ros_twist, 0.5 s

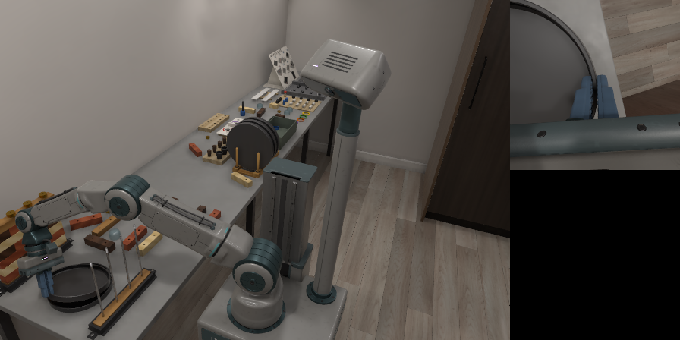R 254 -599 77, 29 31 -91, 96 -15 25, 5. Base. Camera 749 279 980, -80 -35 -50, -41 91 3

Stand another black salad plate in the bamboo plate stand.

twist: {linear: {x: -0.012, y: 0.002, z: 0.115}, angular: {x: -0.11, y: -0.71, z: 0.00}}
gripper: {position: 0.000}
cmd_vel: {linear: {x: 0.000, y: 0.000}, angular: {z: 0.000}}
